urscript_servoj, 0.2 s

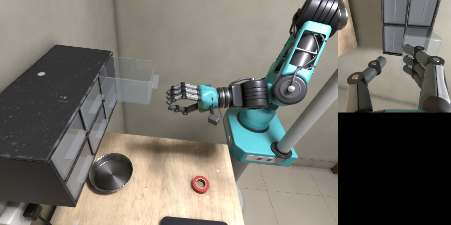R joints -63 17 124 61 -15 38, 455 288 329, 98 6 -21, 20 11 97, 27, tips 0 -22 122, 19 20 123, 0 20 123, -19 20 123. Camera 477 708 679, -3 -73 -68, -99 -5 10
servoj([-1.1059, 0.2931, 2.1681, 1.0653, -0.2533, 0.6704])
rq_move(190)
set_thumb([0.000, -0.022, 0.122])
set_index([0.019, 0.020, 0.123])
set_middle([0.000, 0.020, 0.123])
set_ring([-0.019, 0.020, 0.123])

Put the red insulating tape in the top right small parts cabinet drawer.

servoj([-1.1072, 0.2741, 2.1599, 0.9283, -0.1461, 0.5524])
rq_move(189)
set_middle([0.000, 0.020, 0.124])
set_ring([-0.019, 0.020, 0.124])
